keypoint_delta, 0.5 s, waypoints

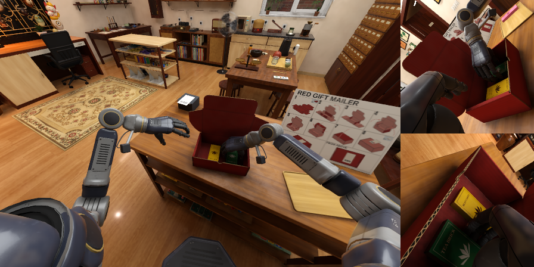R 153 554 387, 3 99 14, -98 0 22, 52, tips 15 8 125, 21 75 126, 4 75 125, -12 75 122, -28 71 109. L -106 420 383, 34 91 25, -92 37 -11, 96, tips 16 11 123, 21 -102 125, 4 -104 126, -13 -105 122, -28 -103 103. Base. Camera 1393, 0 71 70, 100 0 0

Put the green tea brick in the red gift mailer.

R490450500533499493467501507t500486500i500521500m500520500r500521500l500525497 L501500502498500497499502497t500500500i500497499m500500500l500500500 B500500500
